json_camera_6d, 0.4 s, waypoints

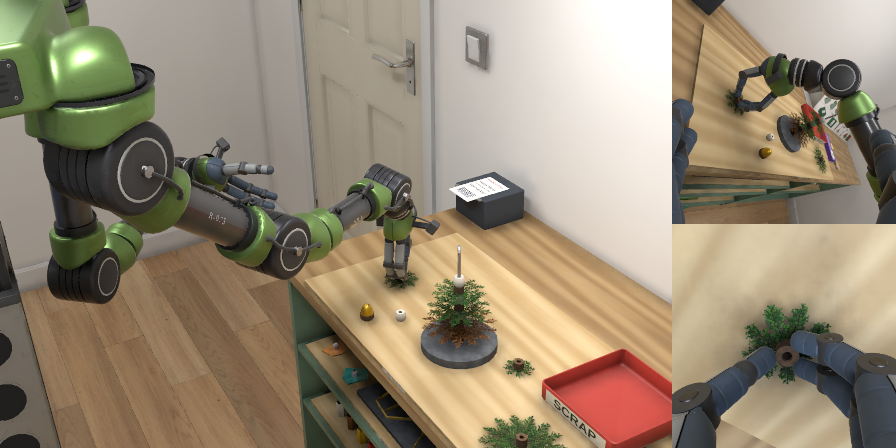R 133 95 1851, 6 88 47, -34 46 -82, 11, tips 0 -14 146, 12 14 146, -12 13 147. L -137 -77 1806, 98 21 -6, 3 -38 -92, 126, tips 0 75 145, 12 -74 147, -12 -74 147. Base. Camera 1005, -6 -88 -48
{"right": {"position": [0.133, 0.095, 1.851], "rotation": [0.937, 0.109, -0.333, -0.344, 0.463, -0.817], "gripper": 0.011, "thumb": [0.000, -0.014, 0.146], "index": [0.012, 0.014, 0.146], "middle": [-0.012, 0.013, 0.147]}, "left": {"position": [-0.137, -0.077, 1.806], "rotation": [0.218, -0.898, 0.381, 0.031, -0.384, -0.923], "gripper": 0.126, "thumb": [0.000, 0.075, 0.145], "index": [0.012, -0.074, 0.147], "middle": [-0.012, -0.074, 0.147]}, "base": [0.000, 0.000, 0.000]}

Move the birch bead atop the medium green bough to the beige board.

{"right": {"position": [0.133, 0.095, 1.850], "rotation": [0.937, 0.109, -0.332, -0.344, 0.463, -0.817], "gripper": 0.027, "thumb": [0.000, -0.022, 0.145], "index": [0.012, 0.022, 0.147], "middle": [-0.012, 0.022, 0.147]}, "left": {"position": [-0.137, -0.077, 1.806], "rotation": [0.218, -0.899, 0.381, 0.031, -0.384, -0.923], "gripper": 0.126, "thumb": [0.000, 0.075, 0.145], "index": [0.012, -0.074, 0.147], "middle": [-0.012, -0.074, 0.147]}, "base": [0.000, 0.000, 0.000]}
